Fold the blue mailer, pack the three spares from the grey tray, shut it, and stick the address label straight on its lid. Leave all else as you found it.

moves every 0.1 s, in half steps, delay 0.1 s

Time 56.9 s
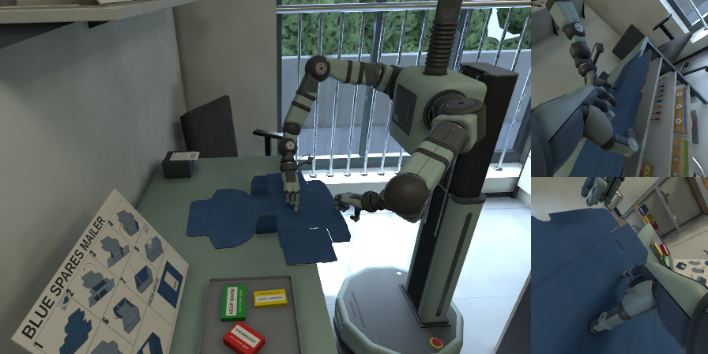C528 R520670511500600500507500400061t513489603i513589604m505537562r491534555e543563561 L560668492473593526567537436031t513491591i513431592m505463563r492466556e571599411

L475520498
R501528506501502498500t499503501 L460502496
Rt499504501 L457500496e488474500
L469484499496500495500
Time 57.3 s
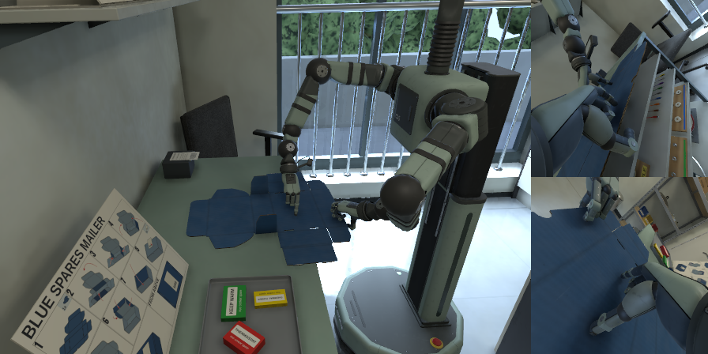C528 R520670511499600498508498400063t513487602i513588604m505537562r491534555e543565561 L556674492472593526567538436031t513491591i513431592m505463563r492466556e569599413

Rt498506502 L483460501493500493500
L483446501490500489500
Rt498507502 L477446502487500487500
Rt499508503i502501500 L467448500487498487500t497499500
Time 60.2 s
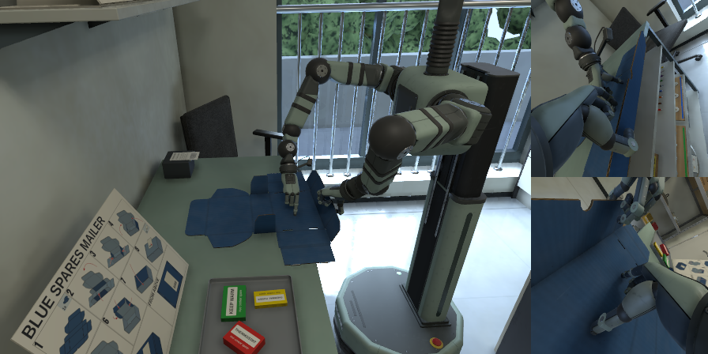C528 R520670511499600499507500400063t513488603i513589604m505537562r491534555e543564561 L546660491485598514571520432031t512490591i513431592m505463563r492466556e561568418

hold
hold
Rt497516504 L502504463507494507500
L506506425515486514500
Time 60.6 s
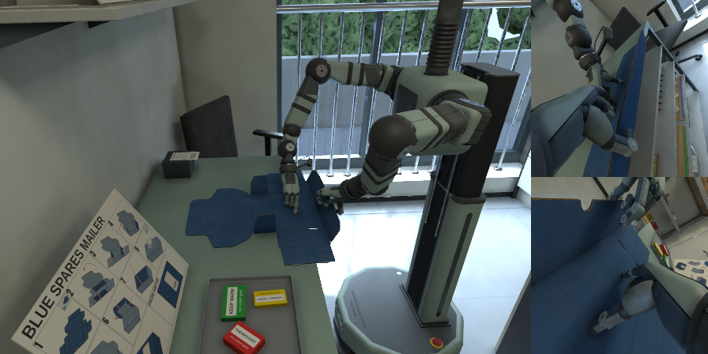C528 R520671511499600499507499400062t513489603i513589604m505537562r491534555e543564561 L546660491485598514571520432031t512490591i513431592m505463563r492466556e561568418

Ri502497501 L510508404517482518500
L506506411514484519500
L484496447508494510500
L463486483502506501500
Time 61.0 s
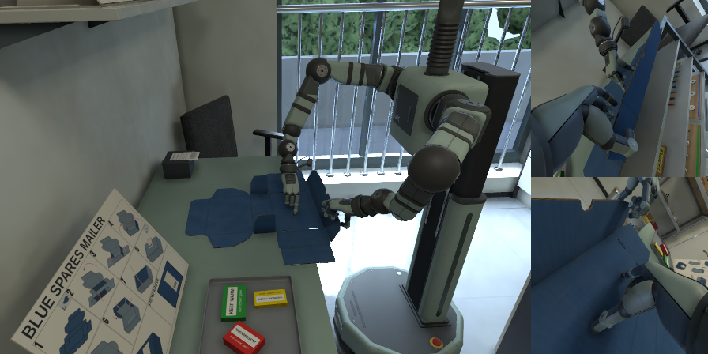C528 R520671511499600499507500400061t512489603i513589604m505537562r491534555e543564561 L547661474472593521574536443031t512490591i513431592m505463563r492466556e578578400

Rt498516503 L454480508497522498500
Rt498517503 L453480517495534497500e472438525
L458480525496538495500
L467482533494536494500
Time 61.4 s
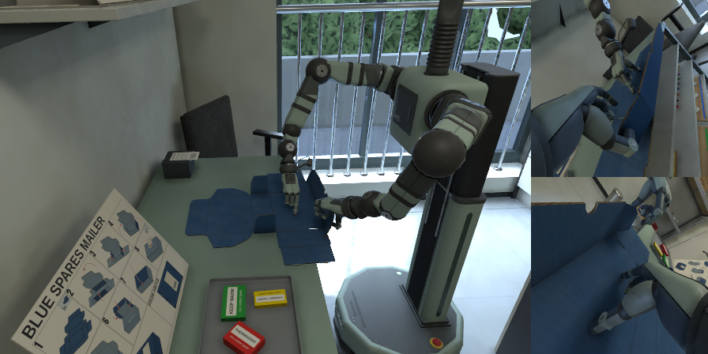C528 R520670511499600499507499400062t513488603i513588604m505537562r491534555e543564561 L539657473475594525565535433031t513491591i513431592m505463563r492466556e576568402

L476484541493534496500
Rt497518503 L481488547493532496500
Rt497518503 L483498551493526493500
Ri502498500 L486508551489516491500
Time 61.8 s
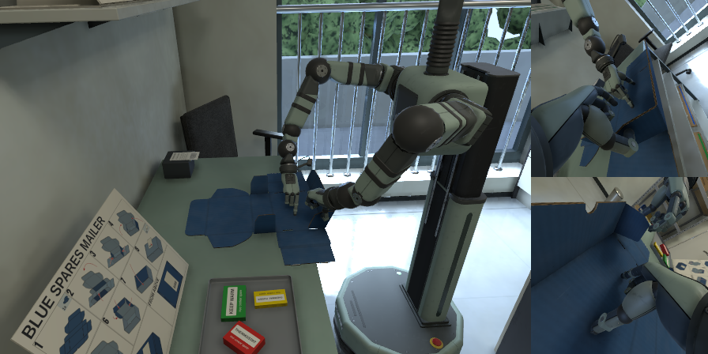C528 R520670511499600500507500400062t513488603i513589604m505537562r491534555e543564561 L533654481484595526547530417031t513491591i513431592m505463563r492466556e568560412

Rt497519504i502498500 L488518547487508487500
Ri502498500 L491526547487502487500
Ri502499500 L495530544487500487500
Ri502499500 L500532540487502487500
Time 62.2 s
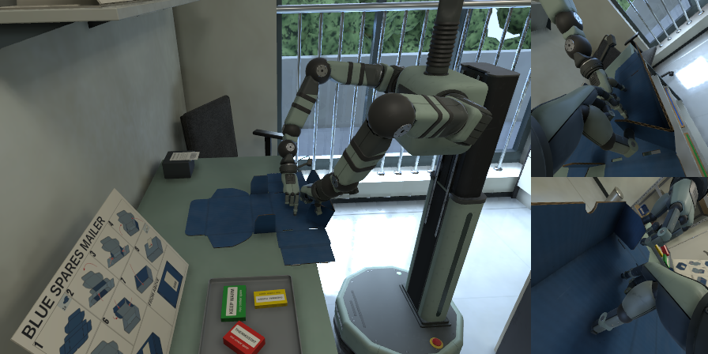C528 R520670511499600500507500400062t513489603i513589604m505537562r491534555e543564561 L531657491495598519543519412031t512491591i513431592m505463563r492466556e559558424

Ri502500500 L508534536489502488500
L514532533492500490500
Ri502500499 L519526526494500494500t501500500
Ri502501499 L518518516
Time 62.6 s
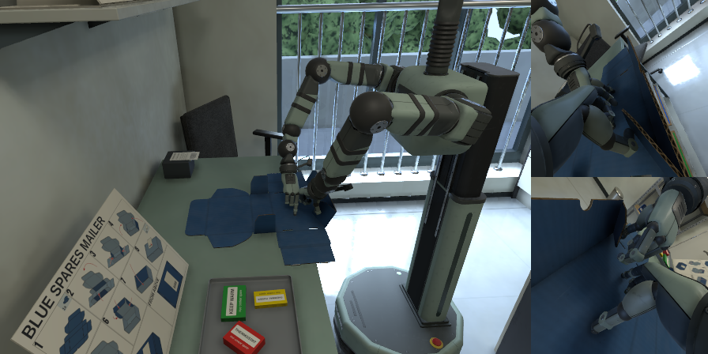C528 R520670511499600500507500400061t513489603i513589604m505537562r491534555e543564561 L533664498504599511543508410031t512491591i513431592m505463563r492466556e553561435

L496498495502500501500
L471478474504500505500
Rt498518503 L470456459508498510500
Ri502501499 L487442451515498514500
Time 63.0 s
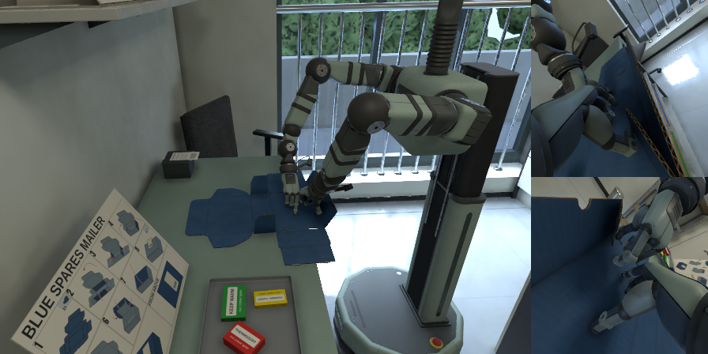C528 R520670511499600500507500400061t512489603i513590603m505537562r491534555e543564561 L532664498503599511543508410031t513491591i513431592m505463563r492466556e553560435

L505442437521496519500
Rt498517503 L515454422524496522500e572502392
Ri502501499 L522474404524504518500e580520395
Ri502502499 L526494390525514514500
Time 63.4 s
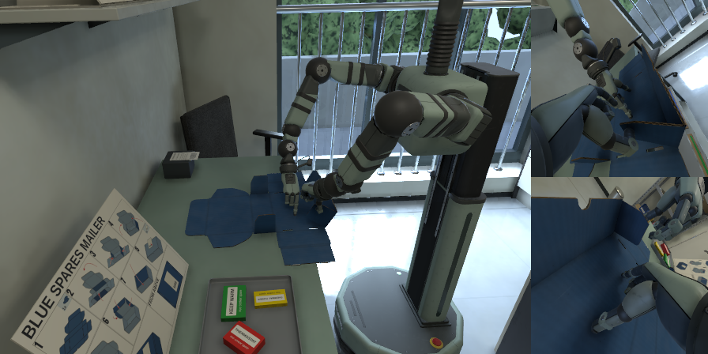C528 R520670511499600500507501400061t512489603i513590603m505537562r491534555e543564561 L532652485489596524543526413031t513491591i513431592m505463563r492466556e565557417

L524510387519514508500
L519522386513510506500
Rt498516503 L514528387506506502500
Rt498515503 L510536392
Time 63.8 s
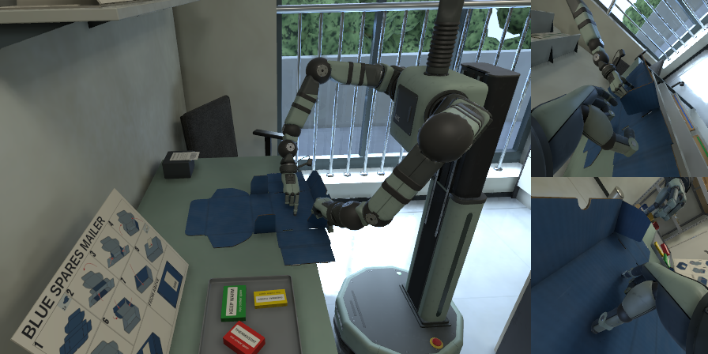C528 R520670511499600500507500400062t512489603i513590603m505537562r491534555e543564561 L537653461484591539532542415031t513491591i513431592m505463563r492466556e580563401

Rt498514503i503502499 L506554418
Rt498513503i503502499 L502572449
Ri503502499 L499578483500500500500
Ri503503499 L499572509
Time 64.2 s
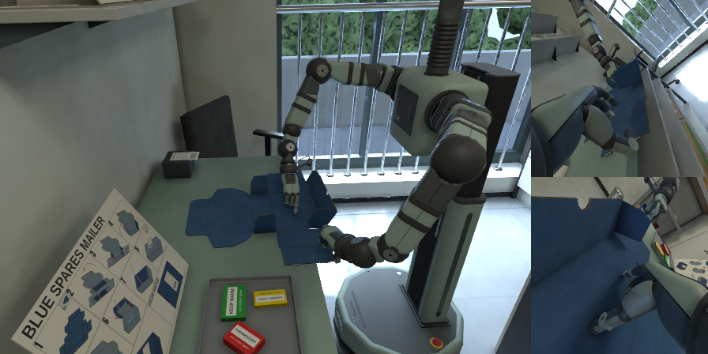C528 R520671511499600500507500400062t512489603i513590603m505537562r491534555e543564561 L539664443485591540531542415031t513491591i513431592m505463563r492466556e584573397

L498544532
Ri502503498 L497508546498500499500
Ri502503498 L495460537494504498500
Ri502503498 L496426524489508498500e500418500
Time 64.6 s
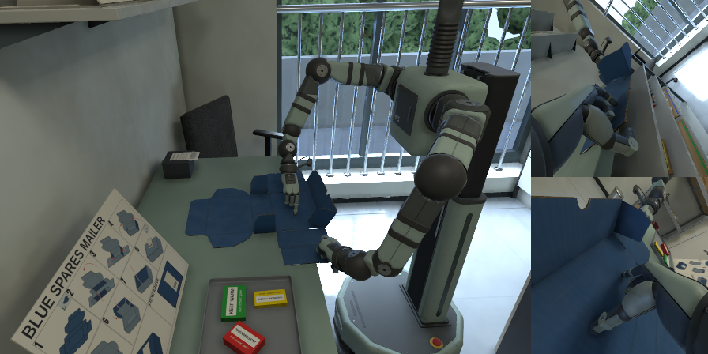C528 R520671511499600500507500400062t513489603i513590603m505537562r491534555e543564561 L539674448485591540531542415031t513491591i513431592m505463563r492466556e579581400

Ri502503498 L493414526488510497500e503404507
Ri502503498 L487418539487512494500t499500500e492416519
Ri502503498 L480426554486512496500e481422533
Ri502504498 L475434565486514496500e471428545
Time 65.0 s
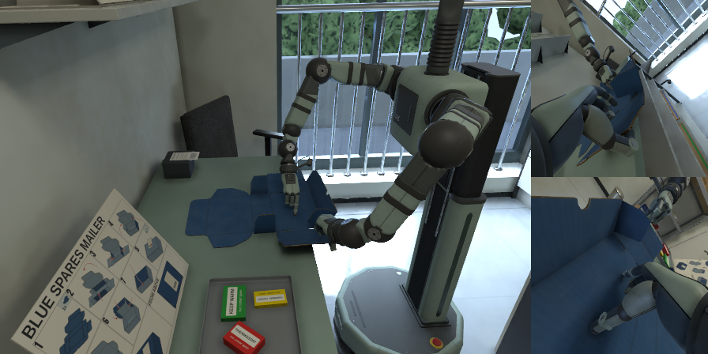C528 R520671511499600500507500400062t512489603i513590603m505537562r491534555e543564561 L537657454490594533526534410031t513491591i513431592m505463563r492466556e579563402

L475448575484514495500e464440555
L474458584483512496500
L482470591483508496500
L488480592483502496500
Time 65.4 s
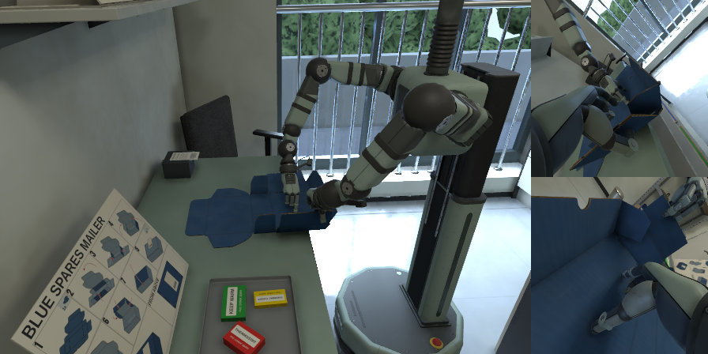C528 R520671511499600500507500400062t512489603i513590603m505537562r491534555e543564561 L532646469495597522518523404031t513491591i513431592m505463563r492466556e571549413

Ri502504498 L491494594482500498500
L493502581485500497500
L498498518496500500500
L503486444509500501500
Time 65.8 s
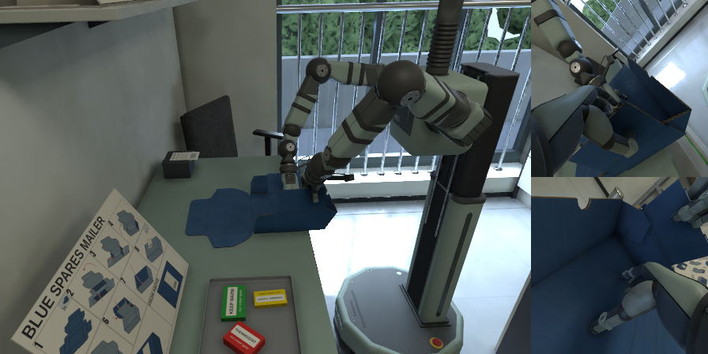C528 R520670511499600500507500400062t512489603i513590603m505537562r491534555e543564561 L531643487498599510518510402031t512491591i513431592m505463563r492466556e563543429

L506480406513500501500
L507478404511500502500
L505464427
L502450449
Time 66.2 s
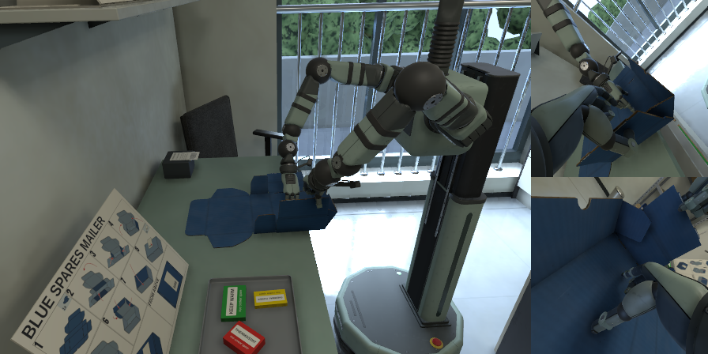C528 R520671511499600501507501400062t512489603i513591603m505537562r491534555e543564561 L532640472496599517518517403031t512491591i513431592m505463563r492466556e572542418

Ri502503498 L500464474
L500488493
hold
hold
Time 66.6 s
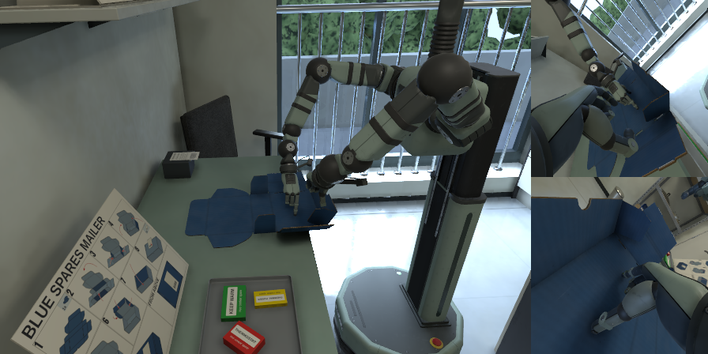C528 R520671511499600500507500400062t512489603i513591603m505537562r491534555e543564561 L533632465496598517517518403031t512491591i513431592m505463563r492466556e578538414

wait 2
Lt501501503i500497504m500500503r500501501
Lt502506509i501491510m499499516r500502511
Ri503503498 Lt501513512i502484512m498481535r499493532
Rt499513502 Lt499517509i503485508m498454538r498463545
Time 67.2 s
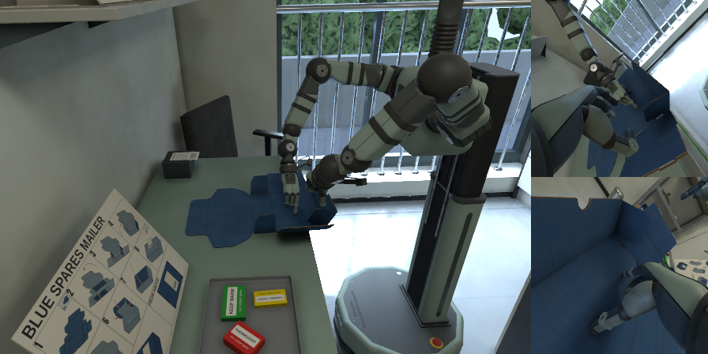C528 R520671511499600500507500400062t512489603i513591603m505537562r491534555e543564561 L532632465496598517517517403034t513492594i513427596m505464567r492467558e578538414

Lt499514505i504490503m499454527r498448536
Rt499513503 Lt501507501m500466509r499454517
Ri502503498 Lt500502500i502499500m500483500r500473502
Lt500501500m500491499r500487498
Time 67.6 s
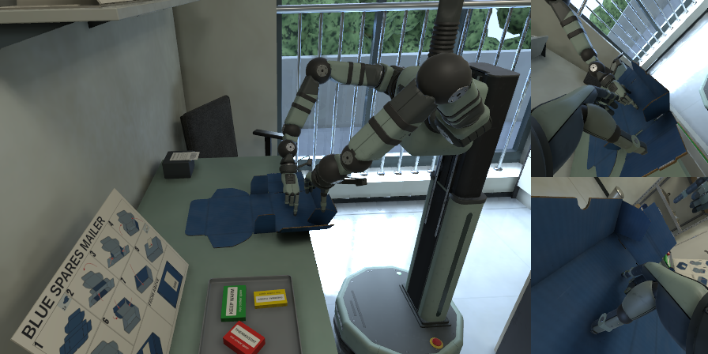C528 R520670511499600501507501400062t513489603i513591603m505537562r491534555e543564561 L532632465496598517517517403080t513510603i517411604m503419606r490423604e578538414

R507522504i501499500
R507494504t500512500i500494502
R507460504t500513496i500490501 L500498500
R507430507496502500500t501512491i500488496 L502498501
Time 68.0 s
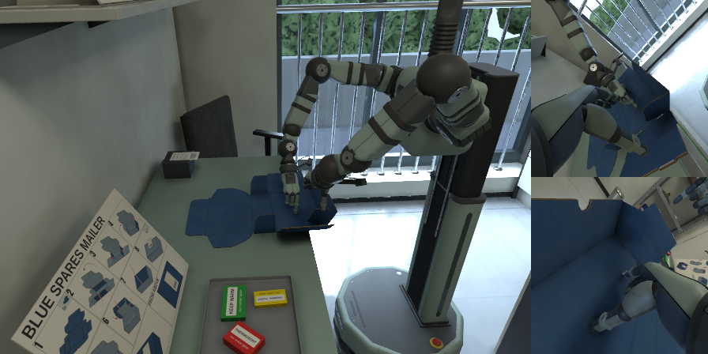C528 R520670511499600501507501400057t512493604i513589604m505537562r491534555e543563561 L532633465496598517517517403080t513511603i517413605m503411605r490410602e578538414

R513418513494506501500t501508488i500489491 L502500508
R523428527493512503500t500505492i500491487 L482510539491502503500
R529442540491518503500t500504495i500497494 L453520572484504506500
R532462557486524503500t500502497i500497494e518464571 L438528591480504506500e424514580
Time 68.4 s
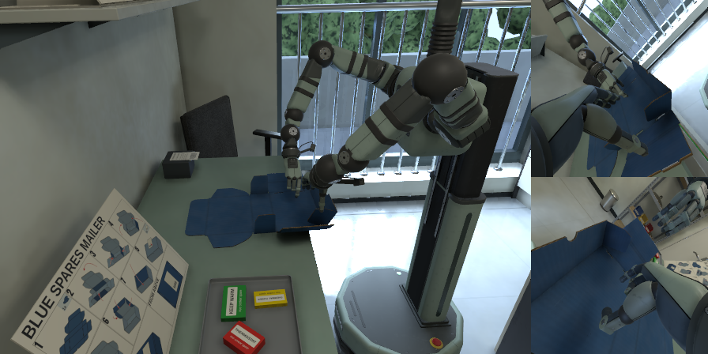C528 R522655514499600497503498400035t513507594i513573597m505537562r491534555e547549566 L530633468496599515517515403080t513511603i517413605m503411605r489410602e576538417

R539480566484528502500t500507499i500494501m500500499r500500499 L440532592482504505500
R547490571483530504500t500500499i500499498m499500500r501500500 L452542585487504506500
R552492570483530504500t500502500i500497500m500500499 L468554575490502505500
R555494569483532504500t500497499i500502497m500500501r500500501 L482568560492502505500
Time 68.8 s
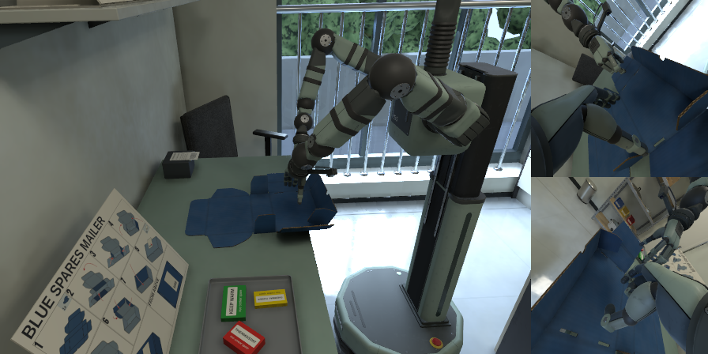C528 R530649527495599487483487402028t513512591i513568594m505537562r492534555e551543582 L517641486493600502513503401080t513511603i517413605m503411605r489410602e561541434

R552498567483532504500 L492576549
R545510563483534504500i500502499 L495580544
R536522554485534505500 L498578539
R528536542485534505500 L501570524
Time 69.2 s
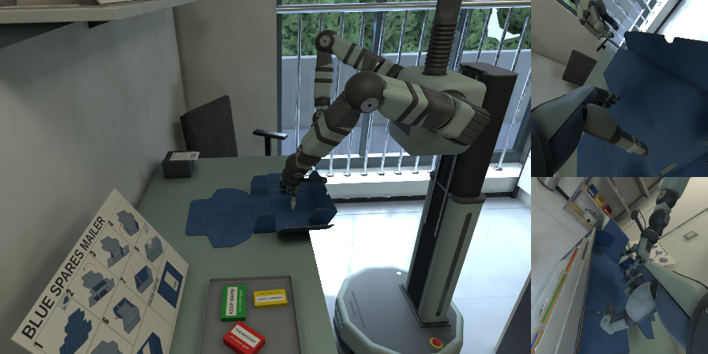C528 R540649540487596477461474412031t513509591i513570591m505537563r492534556e557548603 L514656498491600499512500401080t513511603i517413605m503411605r489410602e552553445

R519548529487532506500 L503554507
R508560517491530506500 L502544494
R498560506494526506500 L503540492
R479530499 L503528492
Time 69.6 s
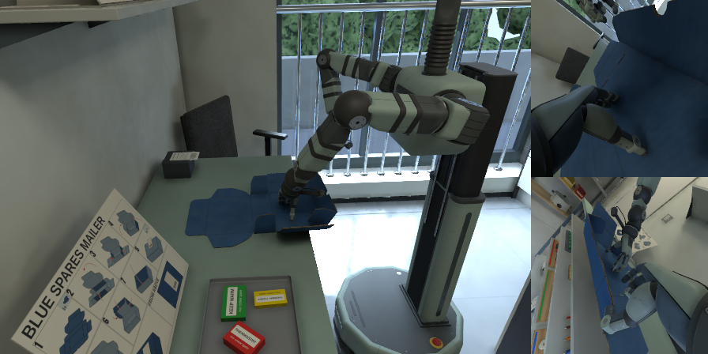C528 R543658548477593472442464427032t513509591i513570591m505537563r492534556e561568617 L514669501491600499512500401080t513511603i517413605m504411604r489410602e548564449

R463496495500496500500 L504526491m500499502
R455478485501480498500 Li501497499m500499502
R458476477505468496500 Lt500498501i501496499
R464476467508462495500 Lt500498501
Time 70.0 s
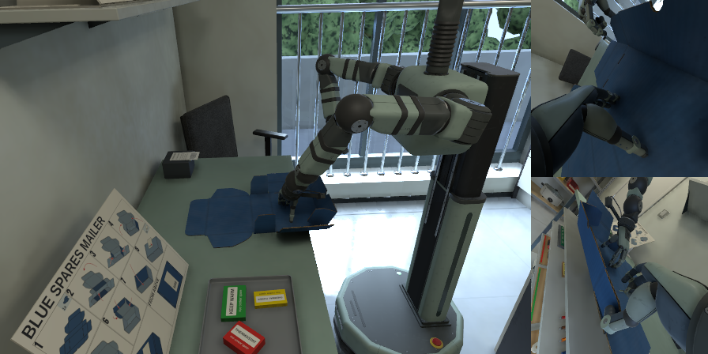C528 R537660547477593471443463427032t513509591i513570591m505537563r492534556e558569614 L514669502489599501512503401080t513512603i517413605m504411604r489410602e548566448

R473478461507464497500 Lm499498502
R482482455505466496500 Li500498499
R491488451508468495500t500501500 Lt500497501i500501500
R493496448510476495500 Lm499497502
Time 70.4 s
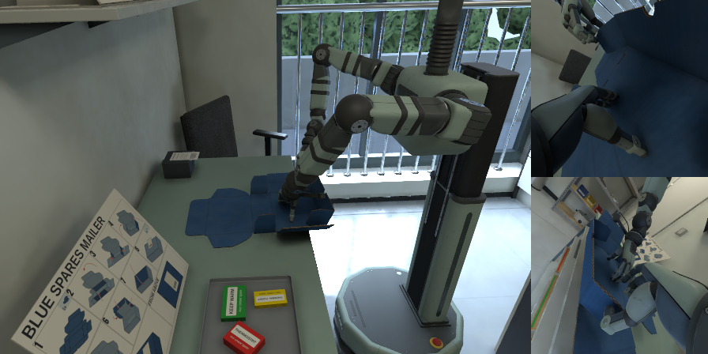C528 R532656539487595470464468413032t513509591i513570591m505537563r492534556e553558603 L514669501489599502512503401080t513512603i518409604m504411604r489410602e548566448

R493506448512484493500t500501500
R494516451514492490500 Lt500497501m499497502
R497524453515498488500 Lt500497501m499497502
R499530457515500488500
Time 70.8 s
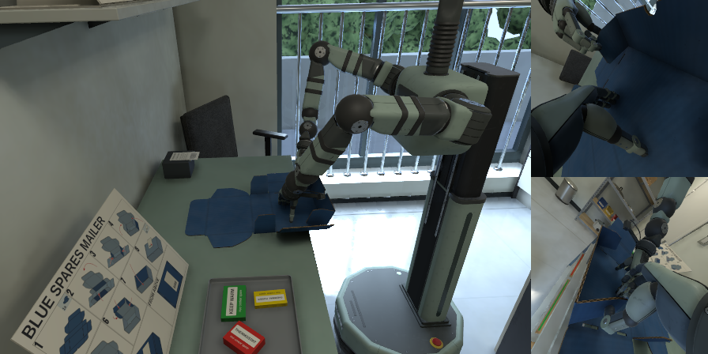C528 R531657528496597478475477406032t513509591i513570591m505537563r492534556e548555590 L514669501489599502512503401080t513511603i518411604m504411605r489410602e548566448

R503532462514500490500 Lt500497501m499497502
R510534466511500490500
R517534470510498492500
R521528478
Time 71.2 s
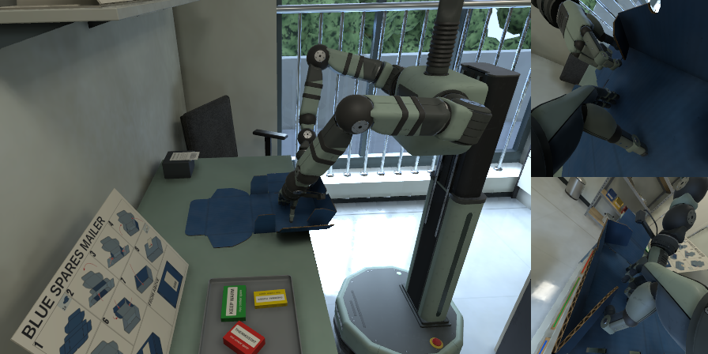C528 R533664520504599488474489404031t513509591i513570591m505537563r492534556e545557578 L514669501489599502512504401080t513510603i518411604m504411606r489410602e548565448

R519518486501500498500 Lm498497501
R494498506
R469476523496500502500
R466454538490502508500 Lm498497500
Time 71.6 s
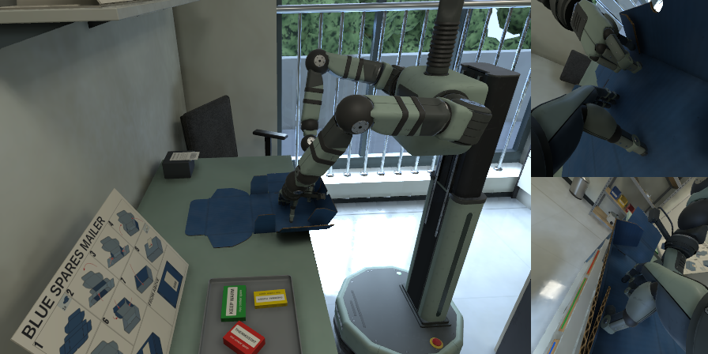C528 R535667517506599490474492404031t512510591i513570591m505537563r492534556e544559574 L514669501489599502512504401080t513510603i518411604m504410606r489410602e548565448

R480442549482502512500
R495442566477504516500
R503452583474504519500
R506476601472494513500 Lt501498501
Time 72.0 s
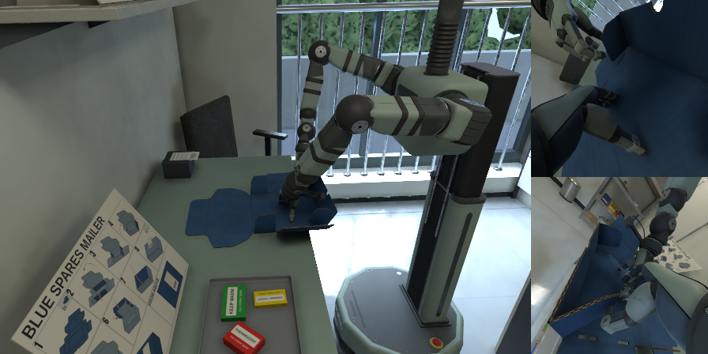C528 R531656527497598479473479406031t513510591i513570591m505537563r492534556e548553588 L514669501489599502512503401080t512510603i518411604m503410605r489410602e548565448

R504498615473486509500
R499514619480486506500
R496522617486488503500
R493528614
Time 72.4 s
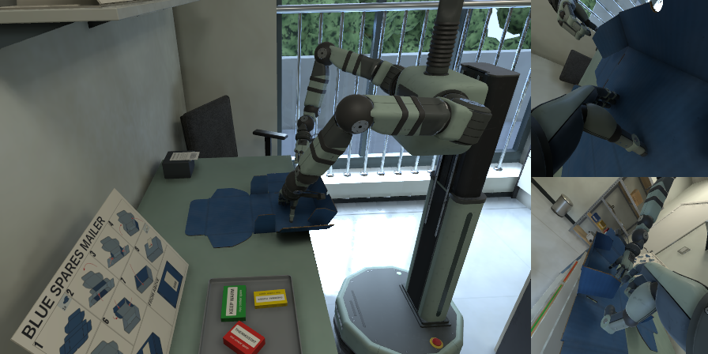C528 R531653550491592461482460410031t513510591i513570591m505537563r492534556e557559609 L514669501489599502512503401080t512511603i518411604m503411605r489410602e548566448

R491536609
R493554584
R494572553 Lm499496501
R495578518
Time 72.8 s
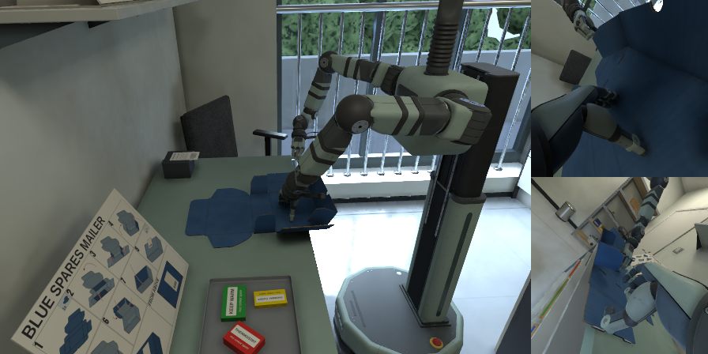C528 R530661572492590458485457411031t513510591i513570591m505537563r492534556e562570619 L514669501489599502512503401080t512511603i518411604m503411605r489410602e548566448

R498572492
R502544468
R503508454e489496488 Lt501497501m498495500
R502462463506496499500
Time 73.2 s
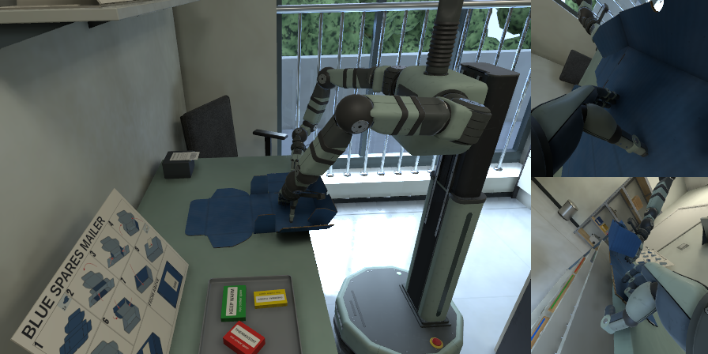C528 R530675572492590458485457411031t513510591i513570591m505537563r492534556e561584617 L514669501489599502512503401080t513511603i518411604m504411605r489410602e548566448

R501428477510492499500
R496412473513490499500
R491418459514488497500
R489426443514488497500
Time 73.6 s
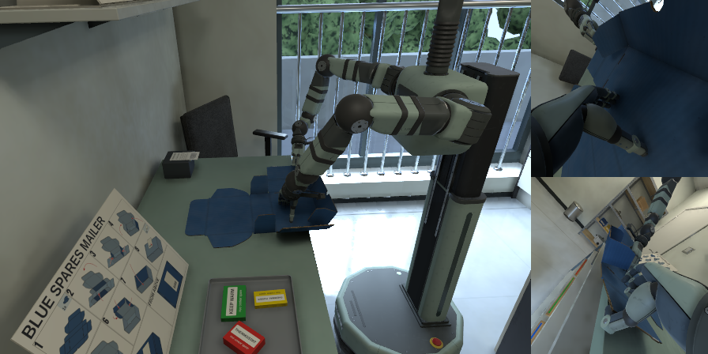C528 R530663565494593463489462408031t513509591i513570591m505537563r492534556e559568614 L514669501489599502512503401080t513511603i518411604m503411605r489410602e548565448

R487434432516488498500
R486448422516486498500
R487460413517488499500t499500500 Lm499495501
R495470409517492499500
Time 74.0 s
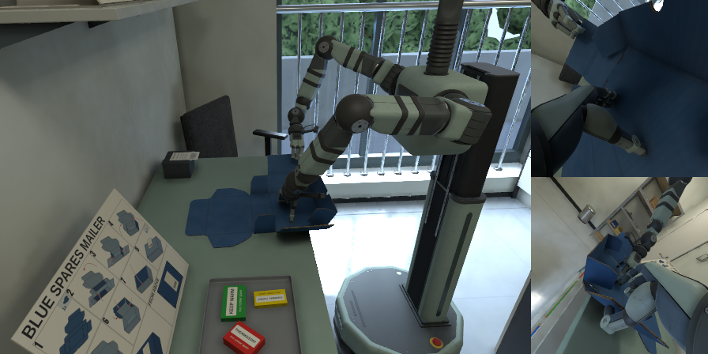C528 R528649552498596473497473404032t513509591i513570591m505537563r492534556e555551602 L514669501489599502512503401080t512511603i518411604m503411605r489410602e548565448

R503480407517498499500t499500499 Lt502497501
R506492406517500499500
R506502418514500500500
R501498484503500499500 Lm498495501
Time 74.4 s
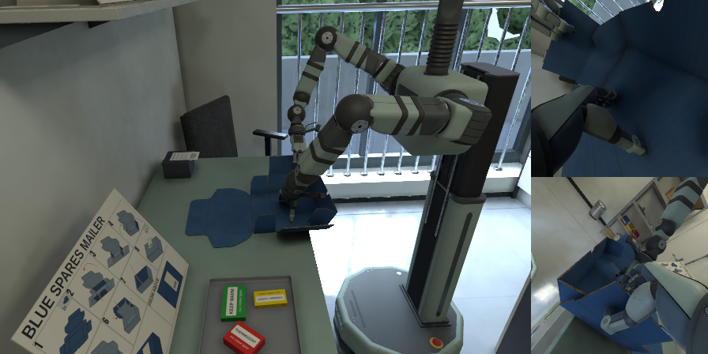C528 R529645533500599486500486401032t513509591i513570591m505537563r492534556e553541585 L514669501489599502512503401080t513511603i518411604m504410605r489410602e548565448

R494486558491500499500
R490480596487500501500
R491478599490500501500
R494464575 Lt501497501m499500501
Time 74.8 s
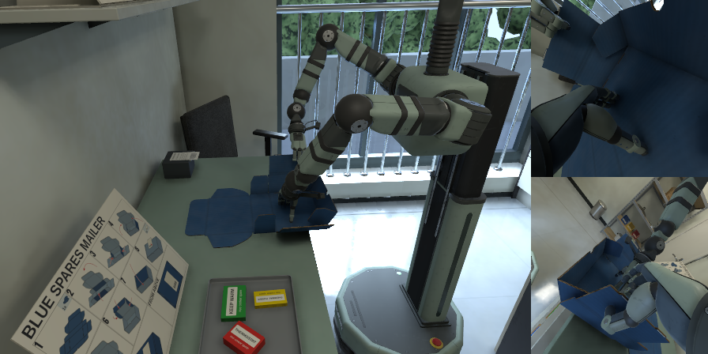C528 R528642539499599484500484401031t512509591i513570591m505537563r492534556e555540590 L513669501489599501512502401080t513511603i518411604m502406605r489410602e548565449

R495450552 Lm500502501
R498464525t501500500 Lt500495501m501505501
Lm501506502
R498500499 Lt501494502m502508502
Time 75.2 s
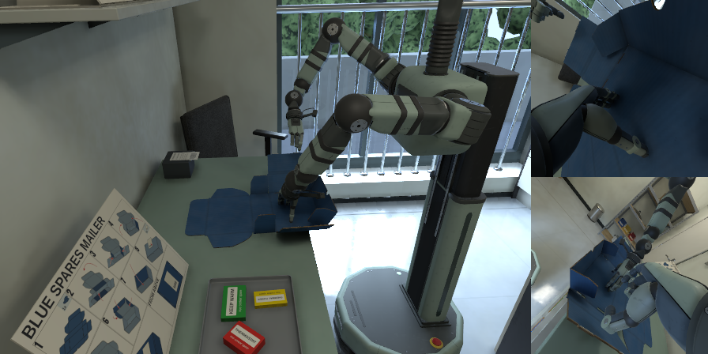C528 R527634551499598482500482402031t512509591i513570591m505537563r492534556e561536597 L513669502489599501512502401080t513512603i518411604m501403604r489410602e548565449

Li500501500m502509502
Lm502511502
Lt500492502m502512502
Li499503501m503513502
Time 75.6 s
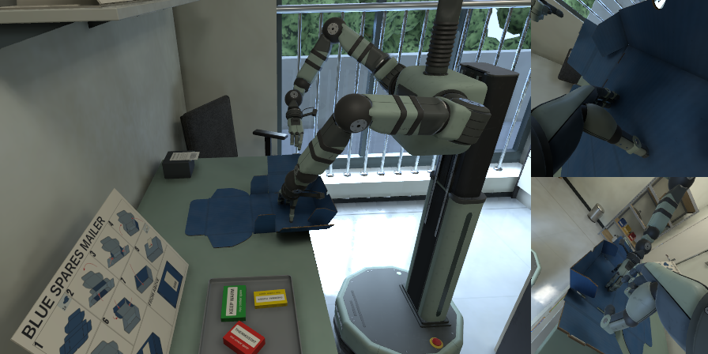C528 R527634551500598482500482402031t513509591i513570591m505537563r492534556e561536597 L513669502489599501512502401080t513513603i518411604m502404604r489410602e548565449

R499502494 Li499505502m503514503
Lt500490503i499507502m503514503
Lt500489503i499507502m503514503
Lt500488504m503514503
